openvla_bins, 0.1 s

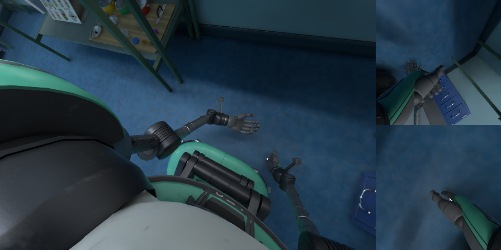R 450 177 762, -41 -46 79, 81 22 55, 36, tips 69 87 87, 32 134 107, 6 143 112, -22 135 108, -47 113 94. L 329 -8 594, 72 13 -68, -65 -22 -73, 0, tips 64 -91 85, 22 -59 116, 5 -60 123, -12 -59 119, -30 -52 101. Base. Head 31 54. Camera 957, -26 -16 -95

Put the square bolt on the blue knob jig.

128 128 129 128 128 128 95 128 128 128 128 128 128 128 128 128 128 128 128 128 128 128 128 128 128 128 128 128 0 128 128 128 128 128 128 128 128 128 128 128 128 128 128 128 128 128 128 128 128
